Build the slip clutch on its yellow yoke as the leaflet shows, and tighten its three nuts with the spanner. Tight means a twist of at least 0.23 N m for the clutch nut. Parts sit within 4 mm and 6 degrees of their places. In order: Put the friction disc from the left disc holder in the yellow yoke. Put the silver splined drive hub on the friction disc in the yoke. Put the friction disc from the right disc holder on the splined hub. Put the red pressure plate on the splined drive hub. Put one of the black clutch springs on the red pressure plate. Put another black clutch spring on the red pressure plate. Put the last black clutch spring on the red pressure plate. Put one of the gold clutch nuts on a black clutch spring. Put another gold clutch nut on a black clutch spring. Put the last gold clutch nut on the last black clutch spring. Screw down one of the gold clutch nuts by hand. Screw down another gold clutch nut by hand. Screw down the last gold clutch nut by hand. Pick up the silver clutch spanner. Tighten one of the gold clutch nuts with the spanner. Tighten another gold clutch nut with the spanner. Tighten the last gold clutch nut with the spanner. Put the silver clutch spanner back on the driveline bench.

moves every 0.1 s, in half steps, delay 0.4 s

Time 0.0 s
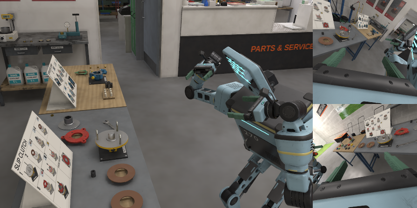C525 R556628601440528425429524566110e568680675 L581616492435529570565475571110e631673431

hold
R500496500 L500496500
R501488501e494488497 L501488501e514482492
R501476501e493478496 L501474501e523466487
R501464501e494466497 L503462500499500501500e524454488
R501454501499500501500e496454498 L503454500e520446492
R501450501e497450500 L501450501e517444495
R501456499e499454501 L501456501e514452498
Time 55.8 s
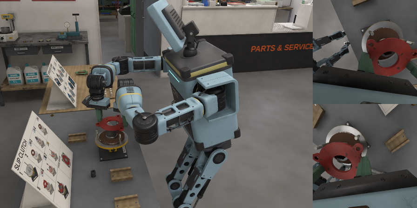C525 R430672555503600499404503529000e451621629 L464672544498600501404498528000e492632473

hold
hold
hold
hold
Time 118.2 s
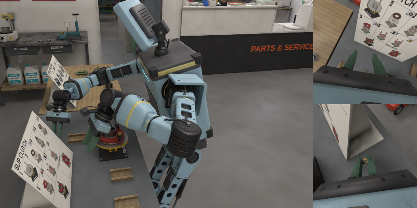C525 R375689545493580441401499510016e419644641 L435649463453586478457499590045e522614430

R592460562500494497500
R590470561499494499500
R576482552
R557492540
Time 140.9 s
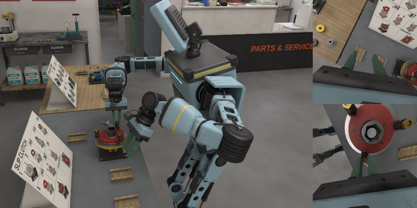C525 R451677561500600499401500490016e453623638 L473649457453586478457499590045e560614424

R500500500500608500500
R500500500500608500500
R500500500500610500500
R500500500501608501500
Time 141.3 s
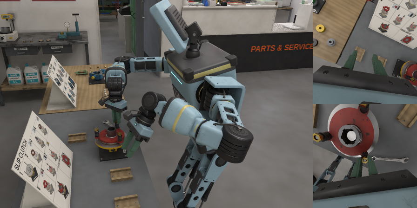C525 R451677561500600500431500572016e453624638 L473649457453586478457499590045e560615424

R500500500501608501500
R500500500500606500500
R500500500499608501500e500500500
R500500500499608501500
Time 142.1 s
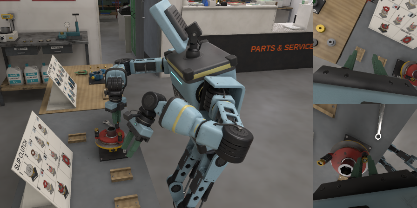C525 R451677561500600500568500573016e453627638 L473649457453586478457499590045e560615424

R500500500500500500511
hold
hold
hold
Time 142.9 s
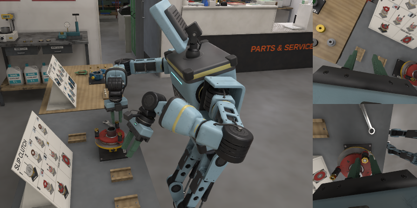C525 R451677561500600499591500542027e453627638 L473649457453586478457499590045e560615424

R500500500500392500500
R500500500500392500500
R500500500501392499500
R500500500501392499500
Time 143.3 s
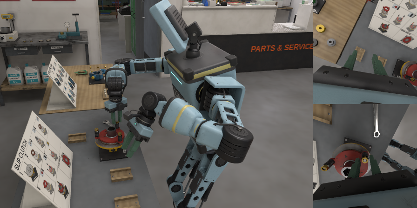C525 R451677561500600499557501582027e453627638 L473649457453586478457499590045e560615424

R500500500500392500500e500488500
R500500500500392500500
R500498500500390500500
R500500500500390500500
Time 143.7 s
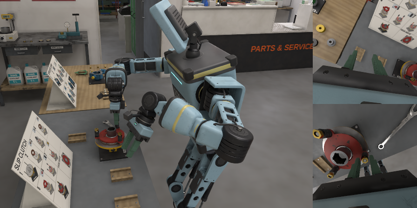C525 R451677561500600500480500598027e453626638 L473649457453586478457499590045e560615424

R500500500499392499500
R500500500500392500500
R500500500500394500500
R500500500500392500500
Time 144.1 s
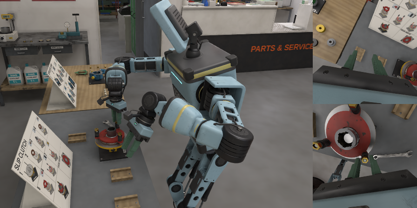C525 R451677561500600500416500554027e453624638 L473649457454586478457499590045e560614424

R500500500501390499500
R500500500501392499500
R500500500500392500500
R500500500500394500500
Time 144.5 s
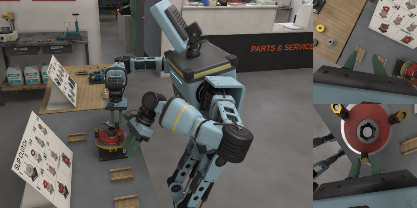C525 R451677560500600499401500486027e453623638 L473649457453586478457499590045e560614424

R500500500500392500500e500490500
R500500500501392499500
R500500500501392499500
R500500500500392497500
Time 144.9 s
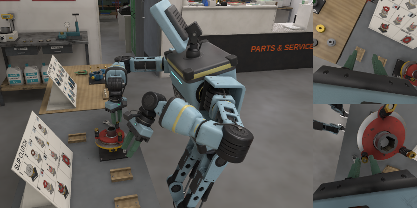C525 R451677560500600500442499419027e453623638 L473649457453586478457499590045e560614424

R500500500499392499500
R499500501500392500500
R500500500500400500500
R500500500500436500500
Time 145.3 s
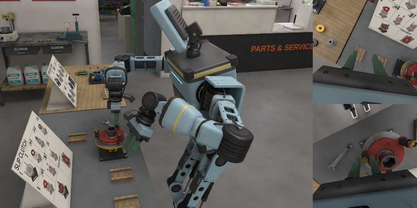C525 R451677560500600500528500404027e453622638 L473649457453586478457499590045e560614424

R500500500
hold
R500500500500500500486
hold
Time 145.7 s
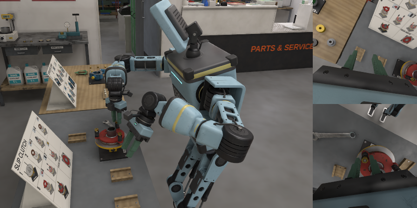C525 R451677560500600499581499442027e453621638 L473649457453586478457499590045e560614424

hold
hold
R500500500500508500500
R500500500500544500500
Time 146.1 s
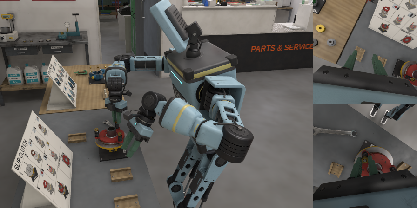C525 R451677561500600499582500443017e453621638 L473649457453586478457499590045e560614424

R500500500500584500500e499496499
R500500500500604500500
R500500500500608500500
R500500500500608500500
R500500500501608501500
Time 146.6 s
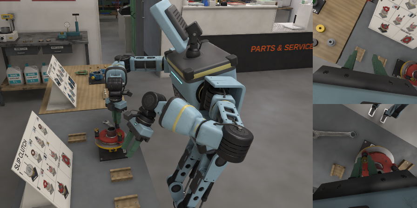C525 R451677561500600499568499426016e453621638 L473649457453586478457499590045e560614424

R500500500501608501500
R500500500500606500500
R500500500499608501500
R500500500499608501500e501498501
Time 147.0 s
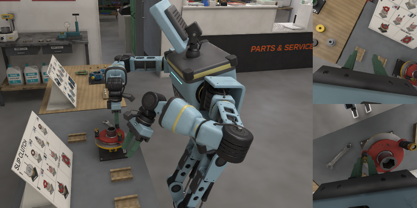C525 R451677561500600499494499400016e453622638 L473649457453586478457499590045e560615424

R500500500500608500500
R500500500500608500500
R500500500500608500500
R500500500500608500500
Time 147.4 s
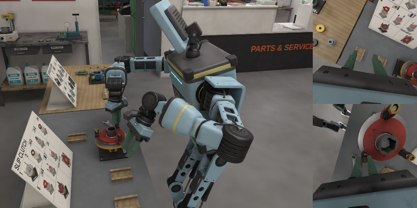C525 R451677561500600500424500435016e453623638 L473649457453586478457499590045e560614424

R500500500499608501500
R500500500499608501500
R500500500500608500500e499500499
R500500500500608500500
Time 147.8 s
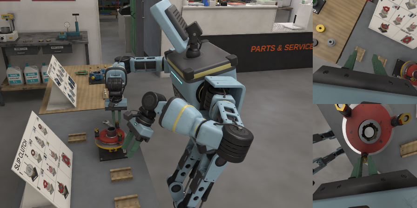C525 R451677561500600500400500500016e453623638 L473649457453586478457499590045e560614424

R500500500500608500500
R500500500500608500500
R500500500500608500500
R500500500500608500500
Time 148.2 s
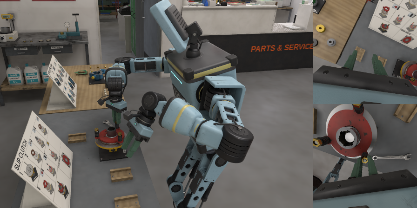C525 R451677561500600499438501578016e453624638 L473649457454586478457499590045e560615424

R500500500500608500500
R500500500500608500500e500500497
R500500500500608500500
R500500500500600500500
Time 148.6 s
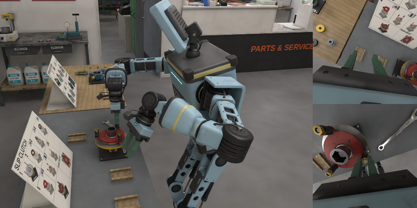C525 R451677561500600499514501599016e453626638 L473649457453586478457499590045e560615424

R500500500500562500500
R500500500500524500500
hold
hold
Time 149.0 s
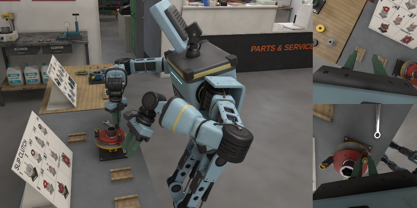C525 R451677561500600499575500566016e453627638 L473649457453586478457499590045e560614424

R500500500500500500511
hold
hold
hold
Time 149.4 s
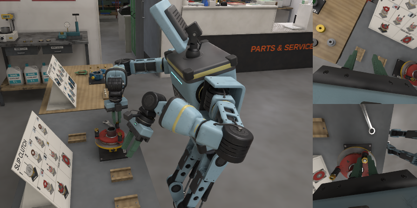C525 R451677561500600499590500543016e454627638 L473649457453586478457499590045e560614424

R500500500500492500500
R500500500500454500500
R500500500500416500500
R500500500500396500500
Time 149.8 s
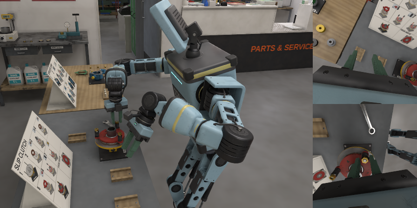C525 R451677561500600499590500543027e454627638 L473649457453586478457499590045e560614424

R500500500500392500500
R500500500500392500500
R500500500500392500500
R500500500500392500500
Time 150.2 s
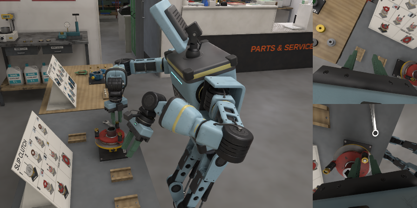C525 R451677561500600499565501576027e453627638 L473649457453586478457499590045e560614424

R500500500500392500500e499488499
R500500500500390500500
R500500500500392500500
R500500500500394500500
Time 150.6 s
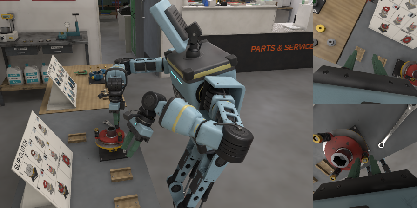C525 R451677561500600499500501600027e453626638 L473649457453586478457499590045e560614424

R500500500500392500500
R500500500500392500500
R500500500500392500500
R500500500500392500500
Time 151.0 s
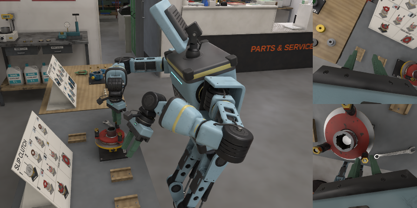C525 R451677560500600499428501569027e453624638 L473649457453586478457499590045e560615424

R500500500500392500500
R500500500501390499500
R500500500501392499500
R500500500500392500500e500488500
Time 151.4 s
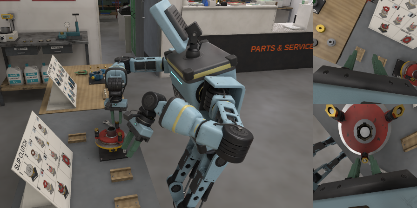C525 R451677560500600499401500486027e453624638 L473649457453586478457499590045e560615424

R500500500500392500500
R500498500500394500500
R500500500501392499500
R500500500500392500500
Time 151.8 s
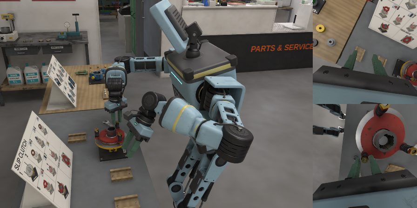C525 R451677560500600500442500418027e453622638 L473649457453586478457499590045e560614424

R500500500500394500500
R499500501500392500500
R500500500501398499500
R500500500501438499500
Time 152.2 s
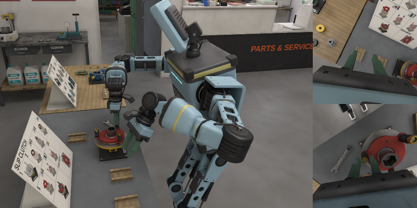C525 R451677560500600500518500402027e453621638 L473649457453586478457499590045e560614424

R500500500500478500500
hold
R500500500500500500486
hold
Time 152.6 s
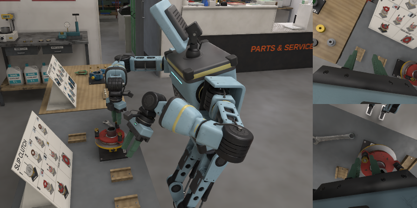C525 R451677561500600499577500436027e453621638 L473649457453586478457499590045e560614424

hold
hold
hold
hold
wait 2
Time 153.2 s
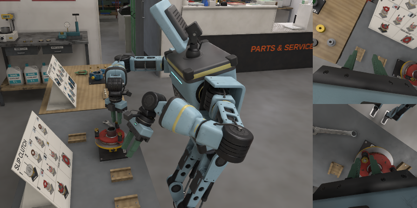C525 R451677560500600500583500444027e453621638 L473649457453586478457499590045e560614424

R500500500500508500500
R500500500500544500500
R500500500500586500500
R500500500500604500500e500498500
R500500500500610500500
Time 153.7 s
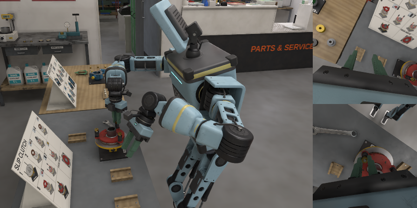C525 R451677560500600500582500443016e453621638 L473649457453586478457499590045e560614424

R500500500499610501500
R500500500500610503500
R500500500500608500500
R500500500500610500500
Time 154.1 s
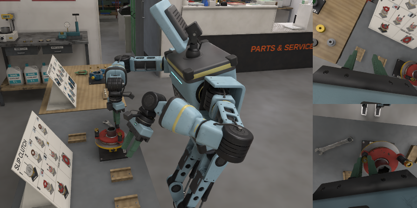C525 R451677560500600500534499406016e453621638 L473649457453586478457499590045e560614424

R500500500500610500500
R500500500500610500500e500498500
R500500500500608500500
R500500500500608500500
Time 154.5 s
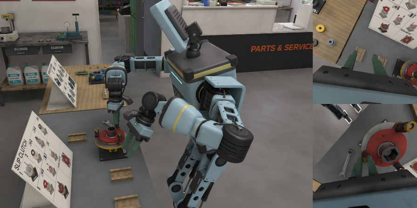C525 R451677561500600500455500411016e453623638 L473649457453586478457499590045e560614424

R500500500499608501500
R500500500500610503500
R500500500500608500500
R500500500500608500500
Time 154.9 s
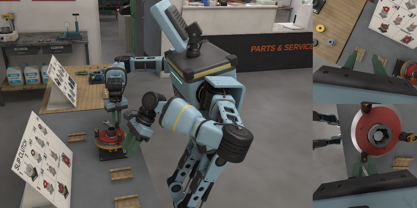C525 R451677561500600500407500462016e453623638 L473649457453586478457499590045e560614424

R500500500500610500500e499500499
R500500500500608500500
R500500500500610500500
R500500500500610500500
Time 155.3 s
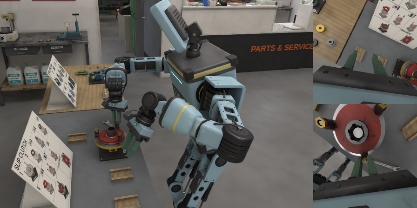C525 R451677561500600499413500550016e453625638 L473649457453586478457499590045e560614424

R500500500501608501500
R500500500501608501500
R500500500500608500500
R500500500500606500500
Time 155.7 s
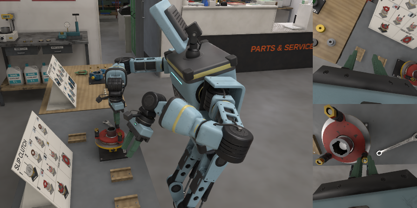C525 R451677561500600499467501594016e453625638 L473649457453586478457499590045e560615424

R500500500500588500500e500500500
R500500500500566500500
R500500500500546500500
R500500500500532500500
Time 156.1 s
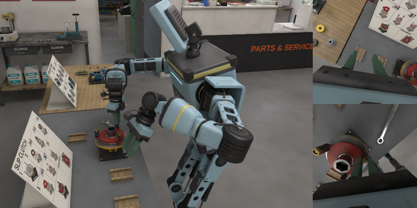C525 R451677561500600500554500584016e453627638 L473649457453586478457499590045e560615424

R500500500500516500500
hold
hold
R500500500500500500512
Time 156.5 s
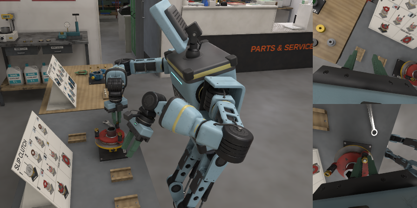C525 R451677561500600500584500554016e453627638 L473649457453586478457499590045e560615424

hold
hold
hold
R500498500
